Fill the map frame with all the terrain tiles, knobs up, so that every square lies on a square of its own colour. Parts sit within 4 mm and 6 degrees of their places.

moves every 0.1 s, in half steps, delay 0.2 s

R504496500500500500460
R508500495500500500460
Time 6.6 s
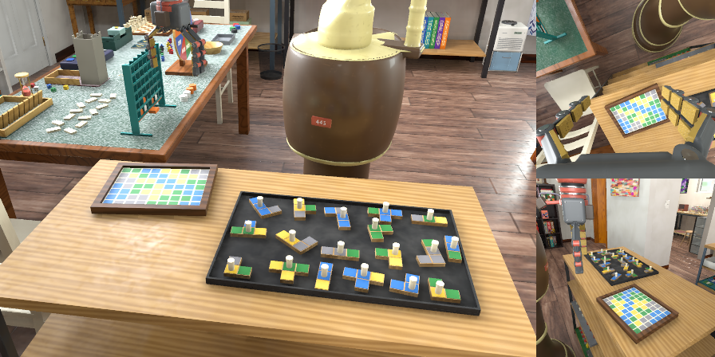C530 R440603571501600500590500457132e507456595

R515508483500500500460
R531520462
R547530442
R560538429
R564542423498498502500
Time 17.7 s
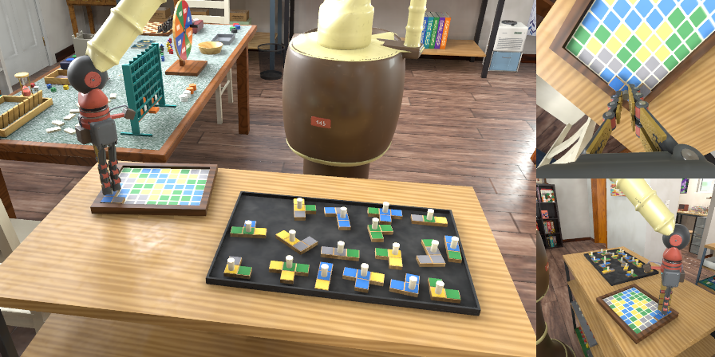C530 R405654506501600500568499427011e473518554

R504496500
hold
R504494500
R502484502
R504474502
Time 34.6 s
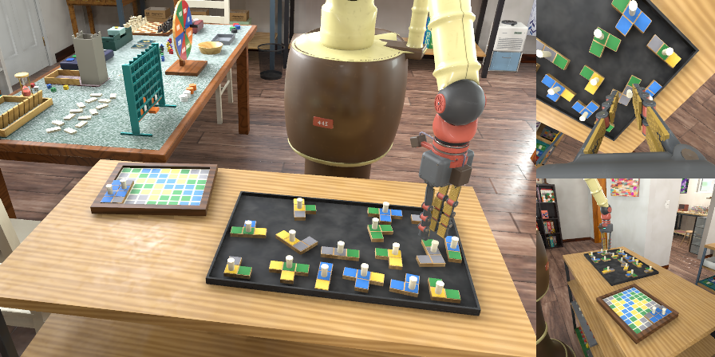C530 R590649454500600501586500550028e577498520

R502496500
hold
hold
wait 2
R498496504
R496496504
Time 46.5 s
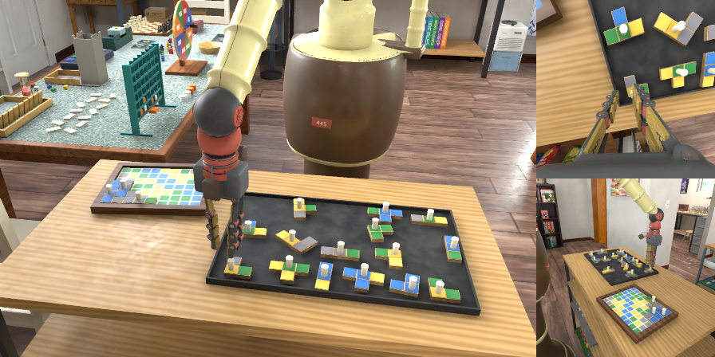C530 R484649440500600501595500468028e518516518

R504498498
hold
hold
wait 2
R496496506
hold
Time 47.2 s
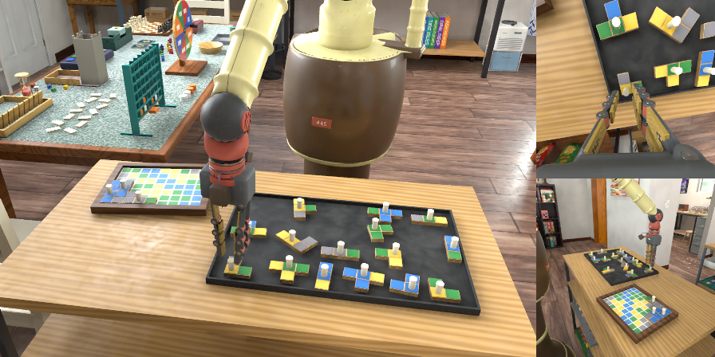C530 R485650439500600500595500469028e518516517

hold
Re493514487
hold
hold
R500498502500498500500
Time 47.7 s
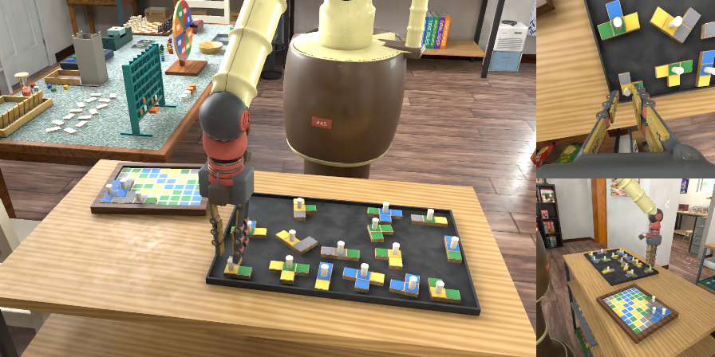C530 R485650439500600500595500469028e518516517

R502502500500496500500
R502508498
R502518500
R500522502
R500522504
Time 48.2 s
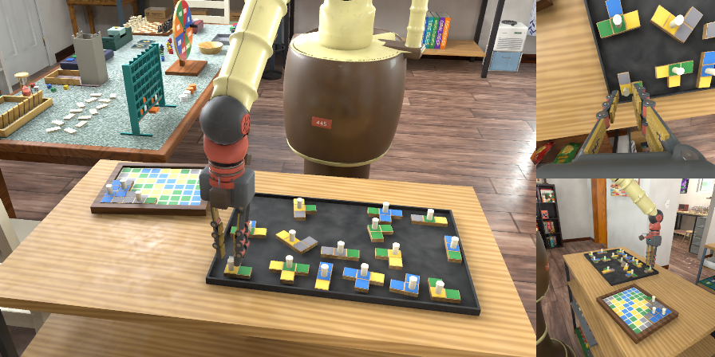C530 R485652438500600500596500470028e518518516

R500512504
R500502504
hold
R500496504500500500472
hold
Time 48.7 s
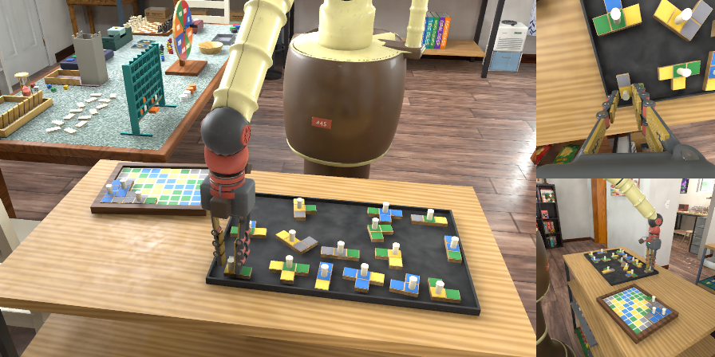C530 R485656438500600500596500470028e518521516

hold
hold
hold
hold
hold
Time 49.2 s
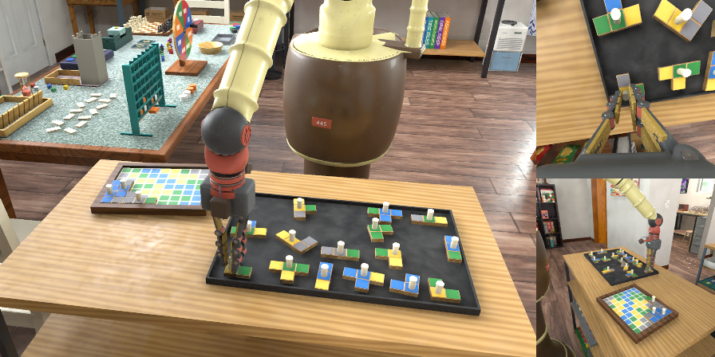C530 R485656438500600501596500470012e518521516

hold
hold
hold
R500480504
R500460504
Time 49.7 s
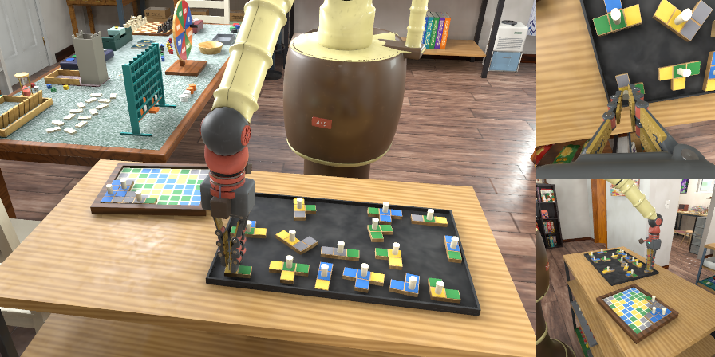C530 R485656438500600501596500470011e518521516

R498438502
R498432506500502498500
R493440509500510498500
R489458517500520500500
R482480527500530500500
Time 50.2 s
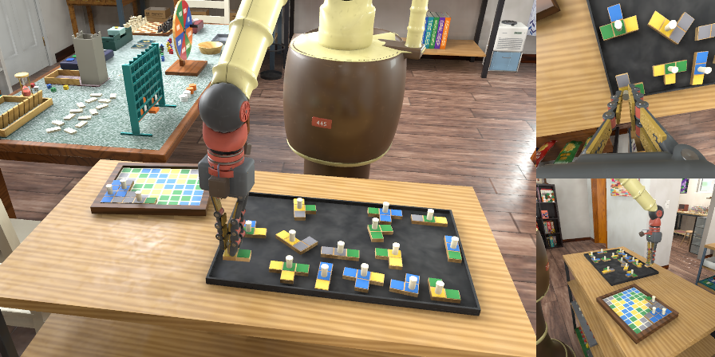C530 R484642439500600500595500467011e518511519

R475490532500536500500
R473494536500538498500
R473494536500538500500
R473496536502538500500
R473498536502538500500
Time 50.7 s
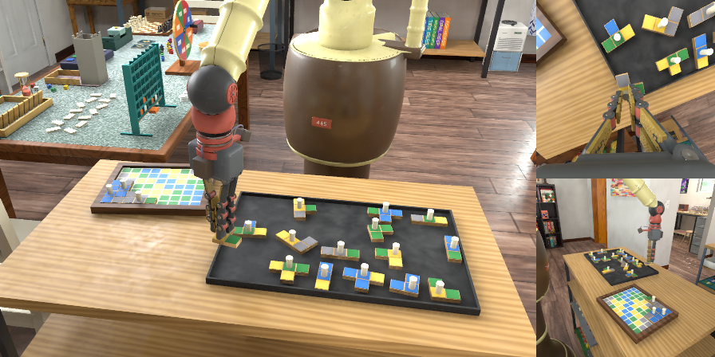C530 R478640446500600500580500439011e515506523

R473496536500538500500
R475498536500538500500
R473496536500538500500
R475496536500538500500
R475496536500538500500
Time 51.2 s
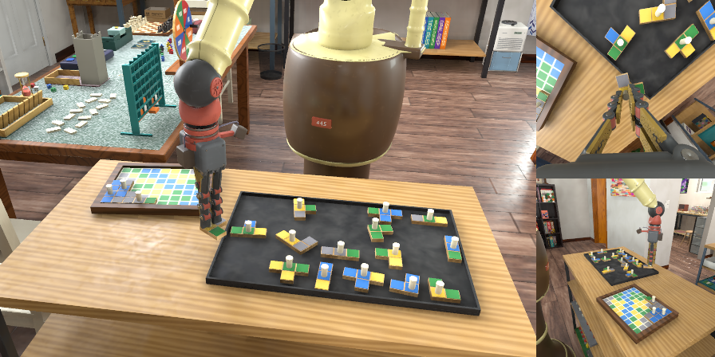C530 R471640455500600500553500415011e511503527

R473496536500538500500
R473496534500538500500
R475498536500538500500
R475496536500538500500
R475494534500538500500
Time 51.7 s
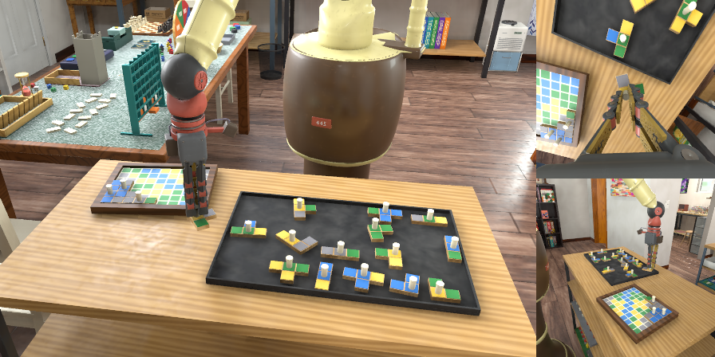C530 R464640464501600500521500402011e507500532

R475496534502540500500
R475498536502538500500
R475498536500538500500
R475496534500538502500
R475496534500538502500
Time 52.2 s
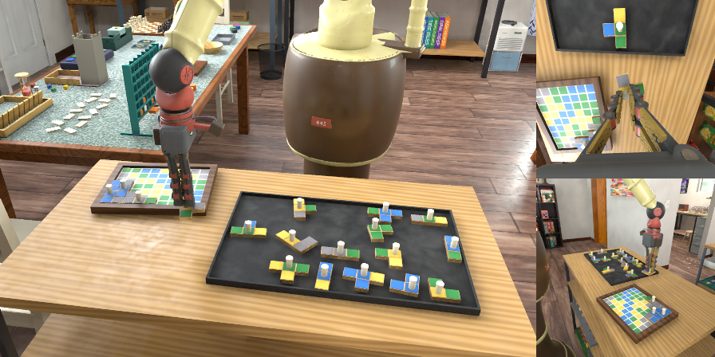C530 R457640473501600500485501401011e502498536

R475496536500538500500
R475496534500538500500
R475496534500538500500
R475496534500538500500
R477496534500538500500
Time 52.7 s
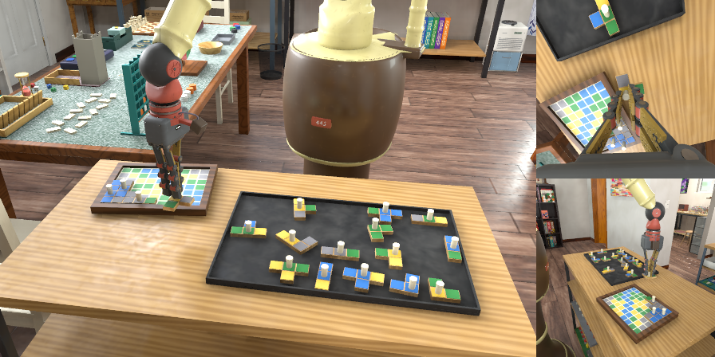C530 R450640482500600500451500413011e498497541

R475496534500538500500
R477496534500538500500
R475496536500538500500
R475496534500538502500
R477496534502538502500
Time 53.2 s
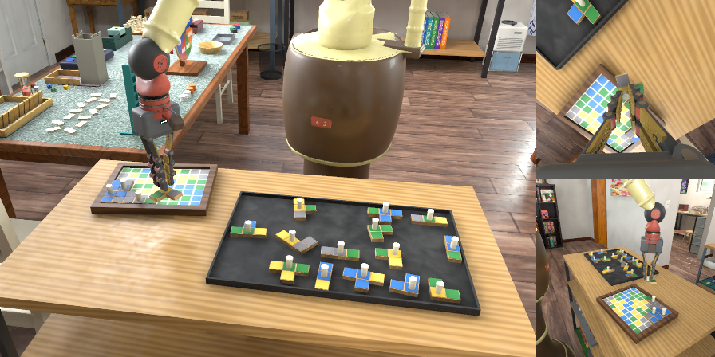C530 R443640491501600500424501435011e494496546

R477496534502538500500
R477496534500538500500
R475496534500540500500
R477496534500538500500
R477496534500538500500
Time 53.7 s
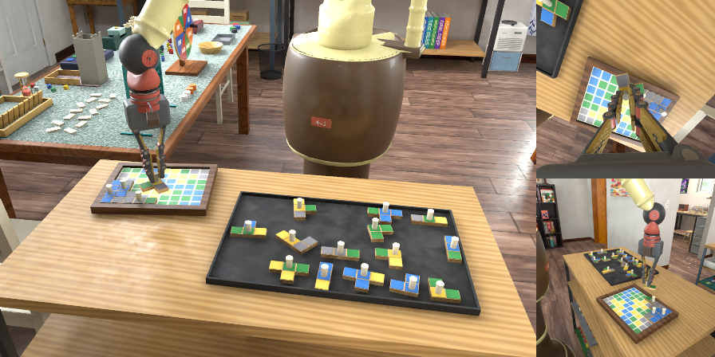C530 R436640499501600500406501467011e490495550

R477498534500538502500
R477502534500538502500
R477508532500538500500
R480512530500536500500
R484512525500530500500
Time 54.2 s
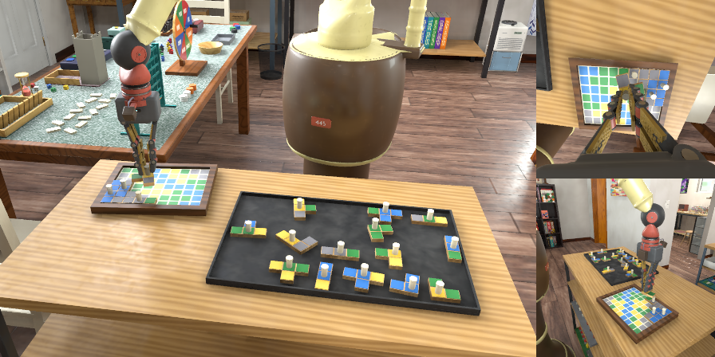C530 R429641508501600500400501502011e486496555

R488508519500524502500
R493502511500514502500
R497498508
hold
R502496502500500500500
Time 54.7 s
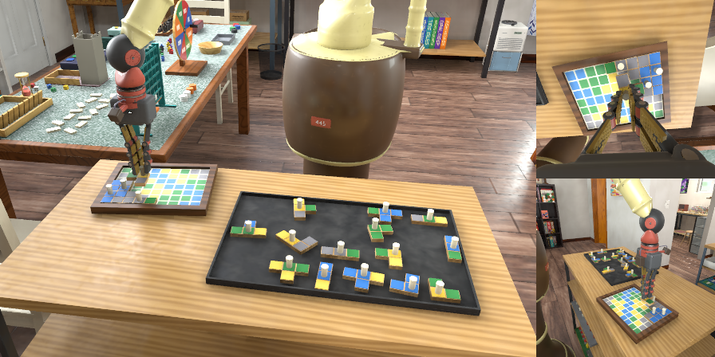C530 R425644512500600499402500520011e483498557

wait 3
R504496500
R506496500
R508496501
R506496500
hold
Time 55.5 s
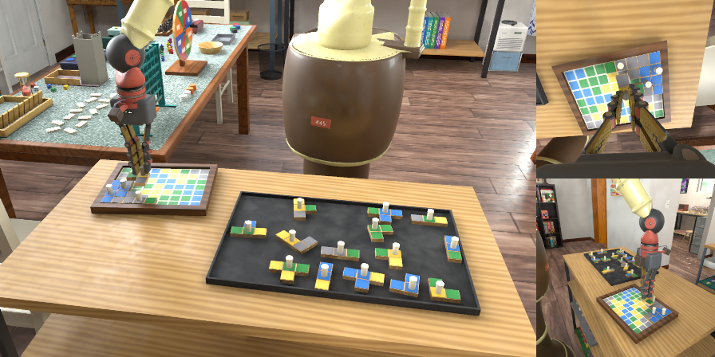C530 R426644512500600499402501520011e484498557

hold
R502514500500502500500
R502530500
R504536502
R502528500
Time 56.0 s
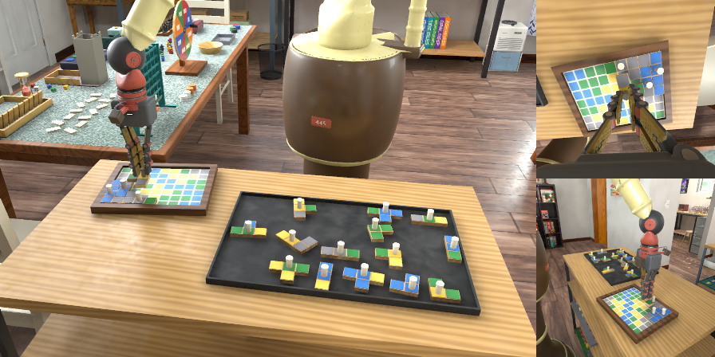C530 R426648512501600500402501521011e483500556

R500520500
R500512498
R502506500
R502502500
hold
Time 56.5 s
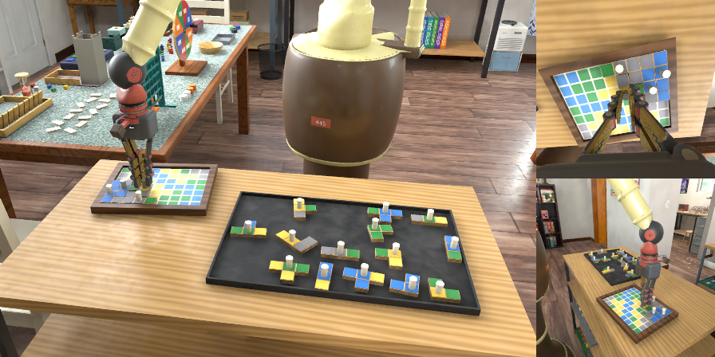C530 R425654512501600500402501521011e481505555

hold
R502498500500500500513
hold
hold
hold
hold
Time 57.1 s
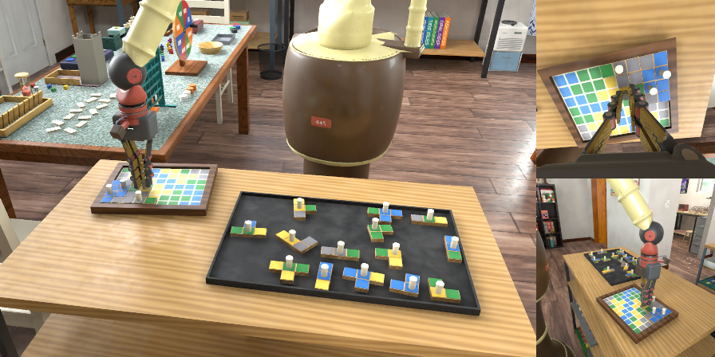C530 R425654512501600500402501521013e481505555

R504496502
R504490502
R504480502
R506466500
R512454497500498500500
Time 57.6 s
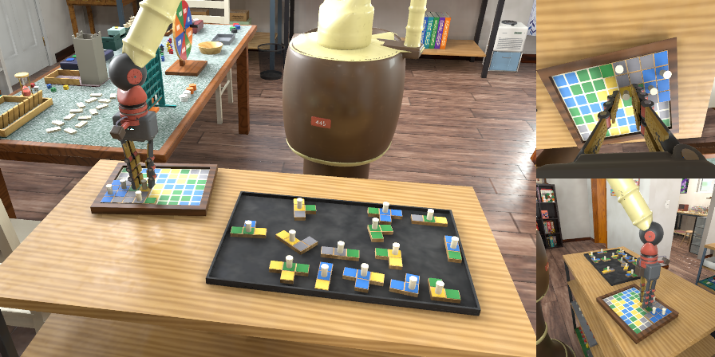C530 R426654512501600500402501521024e481505555

R531456488500492500504
R558468477500484500500
R583482466500480500500
R596490459500478500500
R602496458500476498500
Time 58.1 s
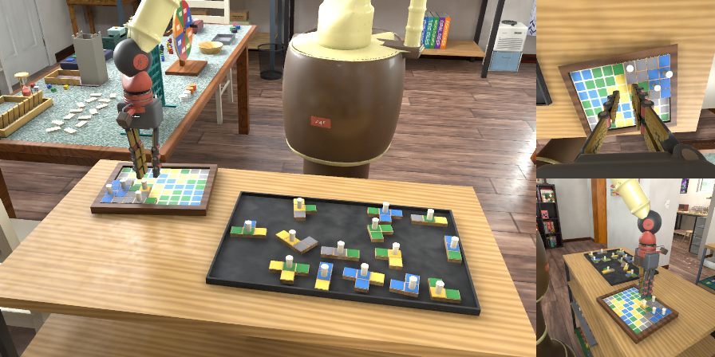C530 R434645508500600499401500513024e489495553

R603498460500476498500
R601498460500476500500
R601496460500476500500
R602496458500476498500
R604496458500476498500
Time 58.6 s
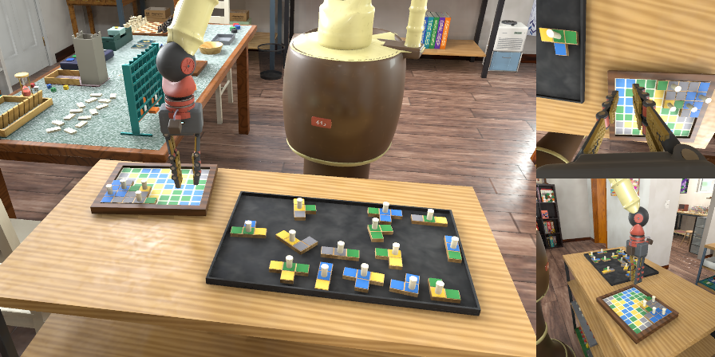C530 R460645497500600500400500491028e503490545

R603498460500476498500
R602496458498476498500
R601496460498476498500
R601496460500476500500
R600496460500476500500
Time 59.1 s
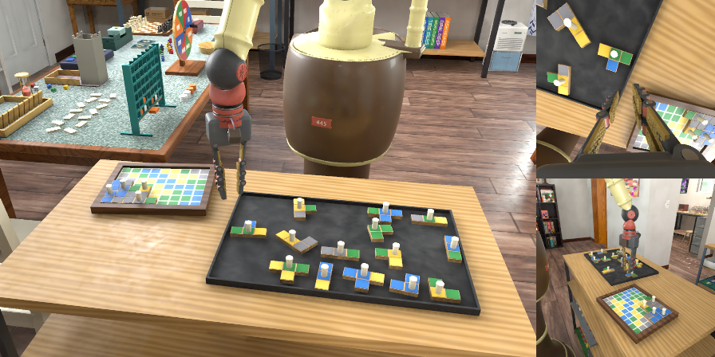C530 R488645486500600500405500469028e518488538

R601498460500476498500
R600498460498476498500
R600496460498476498500
R600496460500476498500
R600496460500476498500
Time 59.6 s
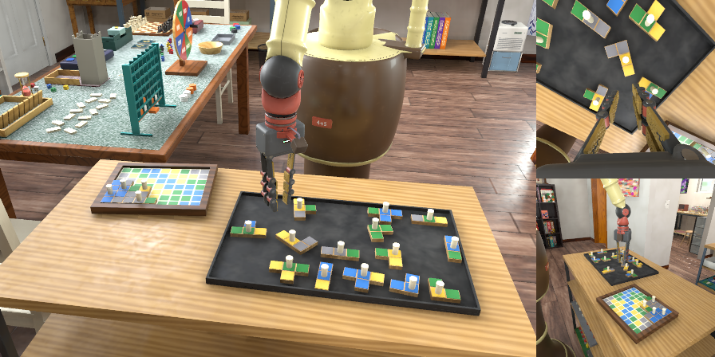C530 R515645475500600500414500449028e535488531

R598496460498476498500
R598496460498476498500
R600498460500476498500
R600500460500478498500
R597506462498478498500
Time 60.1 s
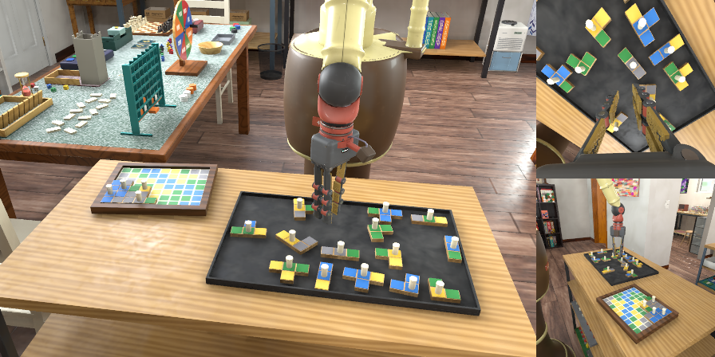C530 R542645463500600501428500431028e551490525

R593514463498476498500
R581516468498478498500
R564512475498484498500
R541506483498490498500
R523502492498494500500
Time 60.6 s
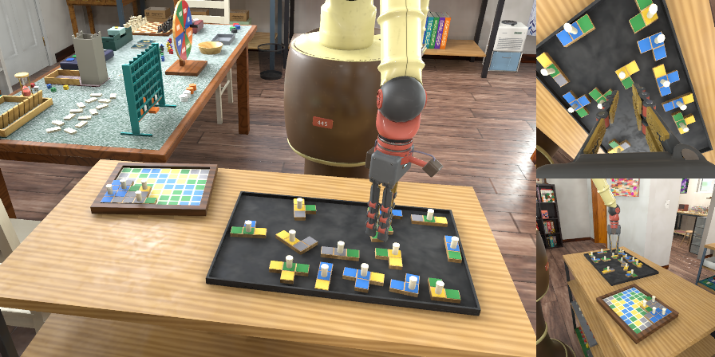C530 R566648453500600501443501417028e564497520

R510502501
hold
R500496502500500498500
hold
hold
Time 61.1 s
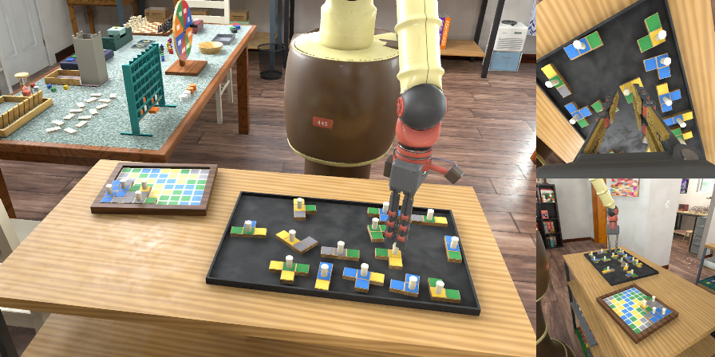C530 R571650451500600500447500415028e566499519

R498512502
R496524502
R496528504500498500500
R498520502
R500510502
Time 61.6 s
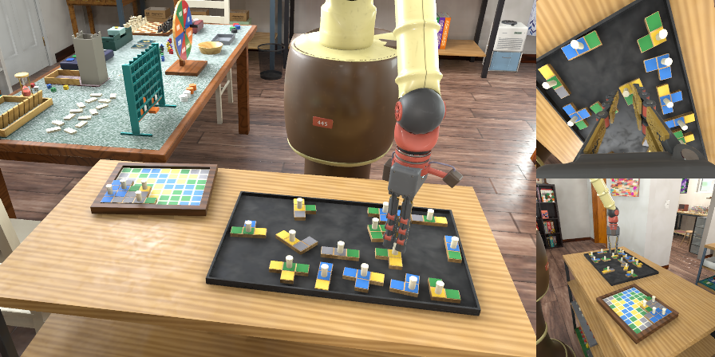C530 R571653451500600501447501415028e566502517

hold
R500496504
R500496504500500500472
hold
hold
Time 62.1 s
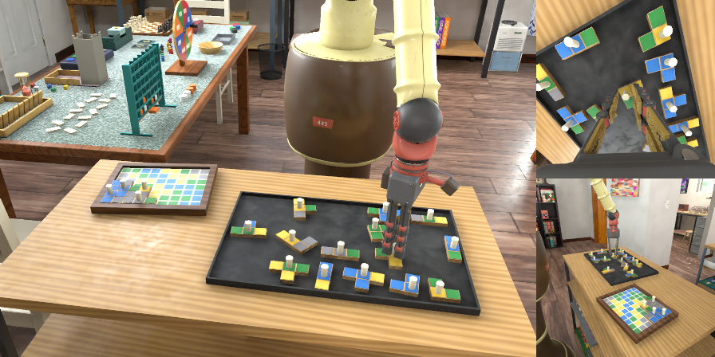C530 R571656451500600501448501415028e566503517

hold
hold
hold
hold
hold
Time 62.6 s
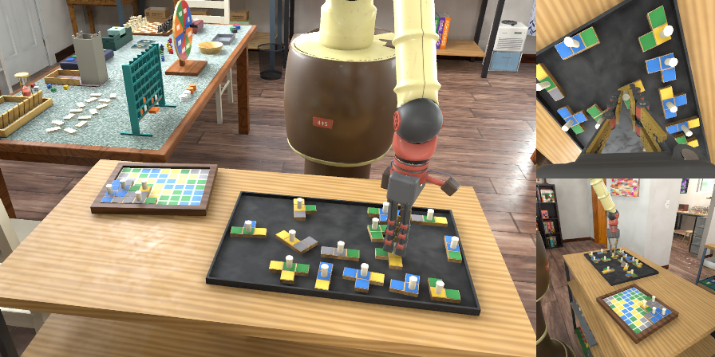C530 R571656451500600501448501415012e566503517

hold
hold
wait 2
R496496504
Re497500486
hold
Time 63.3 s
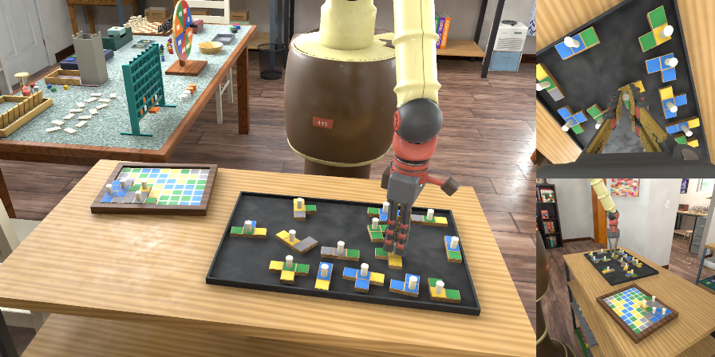C530 R571656451500600501448501415011e566503517

R498496504
hold
R500492504
R500480504
R500462502
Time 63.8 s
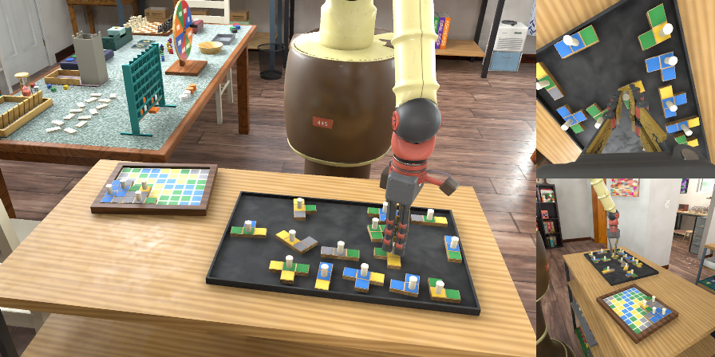C530 R570656451500600501448501415011e565503516

R498442502
R494432506
R477440514
R456458525
R431478537500498500500
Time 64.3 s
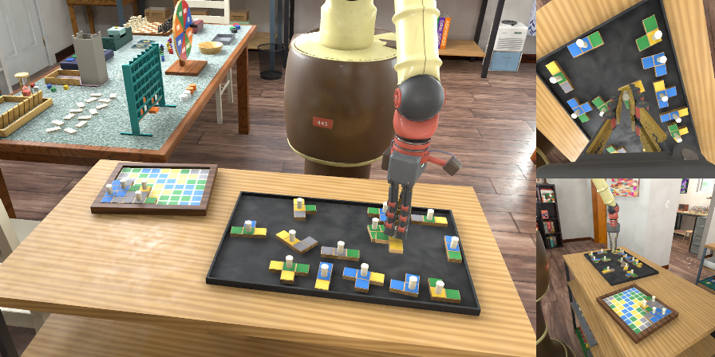C530 R568643452500600500448500415011e564493521

R412490545500496500500
R402496552
R400496552500498500500
R402496552500496502500
R402496552502496502500
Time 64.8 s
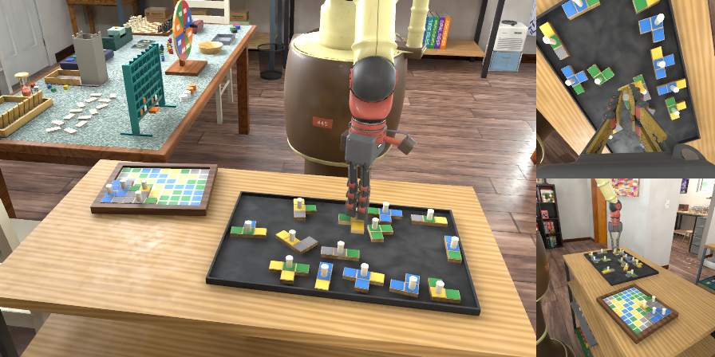C530 R546640463501600500449501414011e551486527

R402496550
R402496550500498500500
R402498552500496502500
R402498552500496502500
R402496550
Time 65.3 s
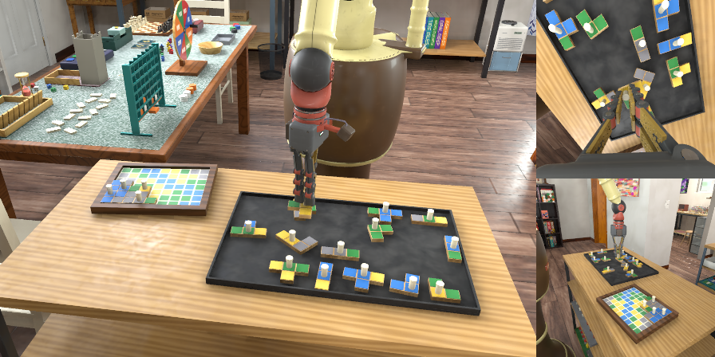C530 R519640476501600500452501412011e535483534

R402496552502498502500
R402496550502496502500
R402498550
R400498550500496500500
R400496552
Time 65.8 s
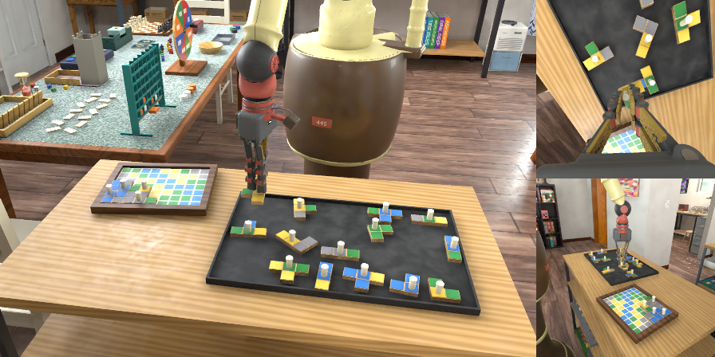C530 R493640489501600500455501411011e520483541

R402496552500498502500
R402496552500498502500
R402496550502496502500
R402496548502496502500
R404500549
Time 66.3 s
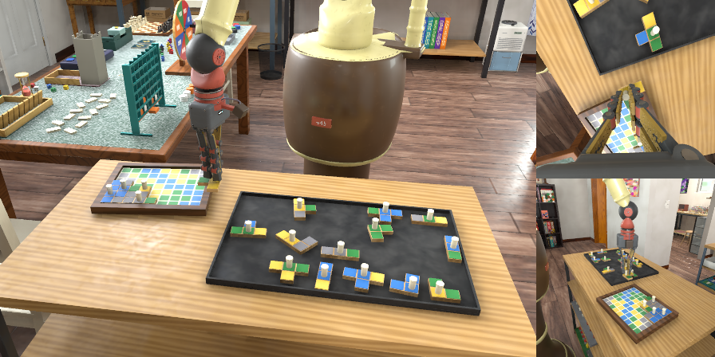C530 R466640503502600500457501410011e505484549

R404504551500498502500
R406506549500496502500
R414510547
R431510537500498502500
R450508528500498502500
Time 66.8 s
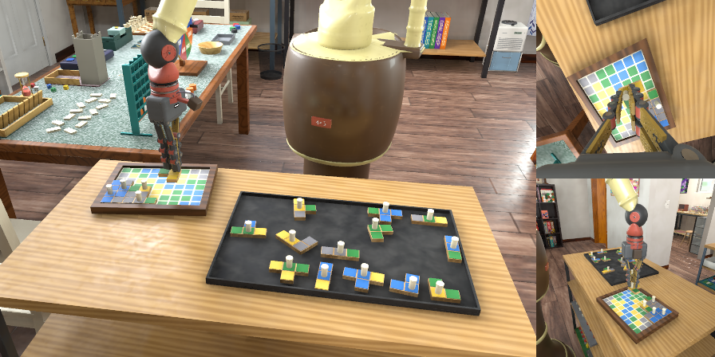C530 R441642515502600500460501409011e490490557

R471504516
R485500509
hold
R500496502
hold
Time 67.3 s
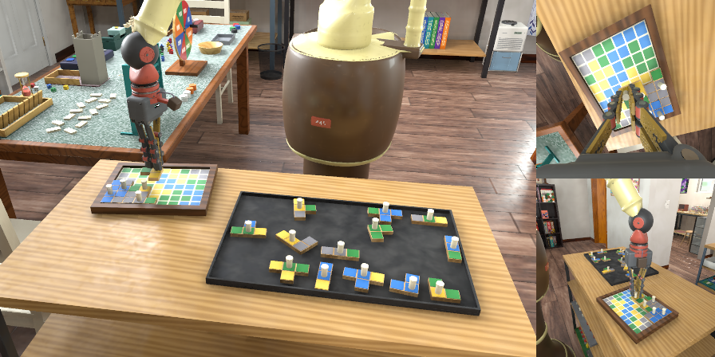C530 R432644519501600500460501408011e486493560

hold
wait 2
R506496500
R508496499
hold
hold
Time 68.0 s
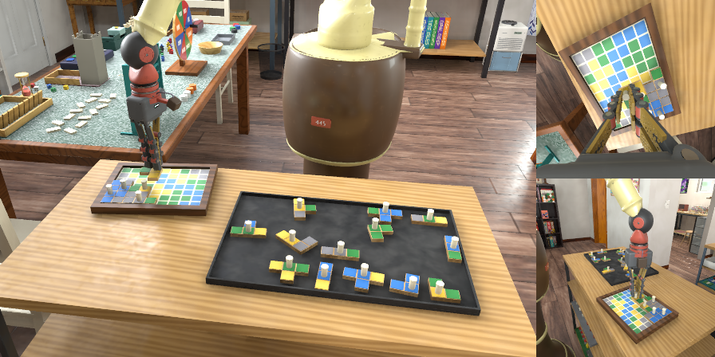C530 R432644519501600500460501408011e486493560

hold
R502514502
R502532502
R504538502
R502528500
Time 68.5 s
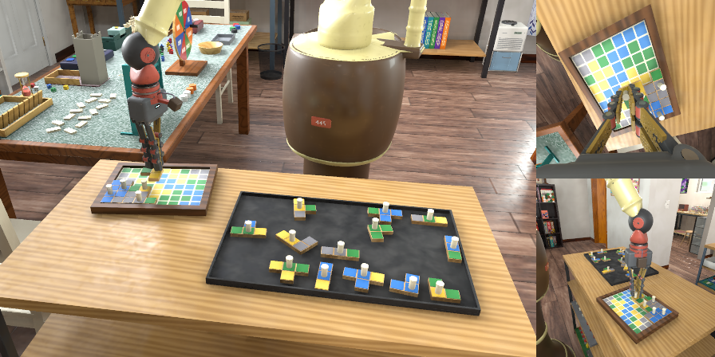C530 R433647519502600500460501408011e485496559

R502518500
R502510498
R502506498
R502504500
R502502502
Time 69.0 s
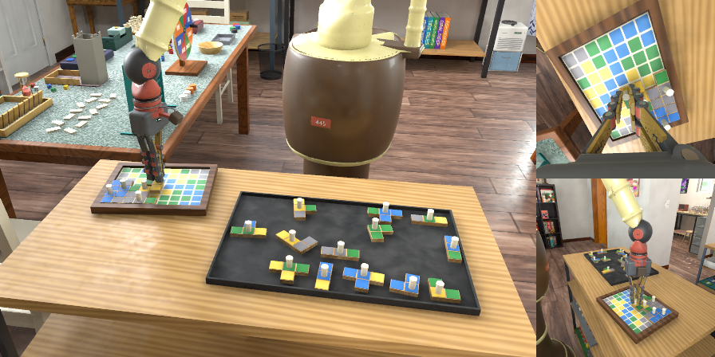C530 R433653519501600500460501408011e483500557

hold
hold
R504500502500500500512
hold
hold
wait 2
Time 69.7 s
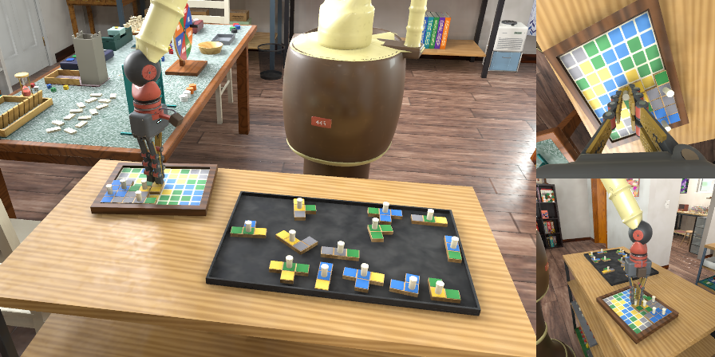C530 R433654518501600500460500408011e483501557

hold
hold
hold
R502490500
R502478500
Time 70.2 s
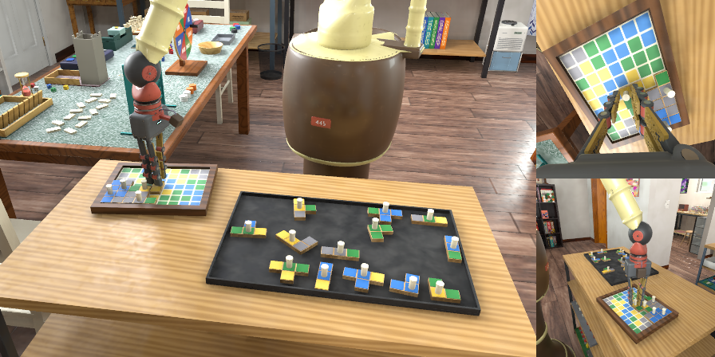C530 R433654519501600500460501408024e483501557

R506466498
R512456495
R531456484500500500504
R557468468
R578482454
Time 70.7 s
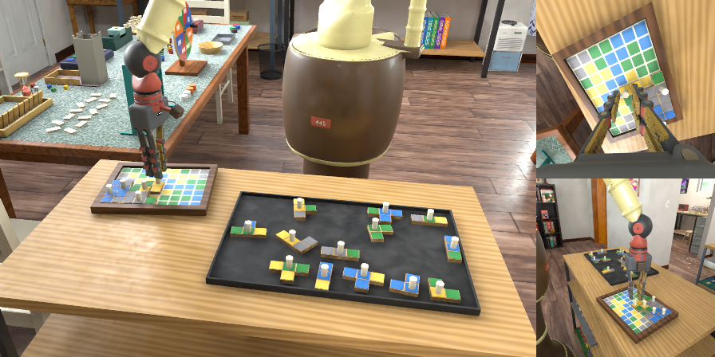C530 R435646517501600500460500408024e487494558

R593490445
R597494442
R599498442500502500500
R599498442
R601496444
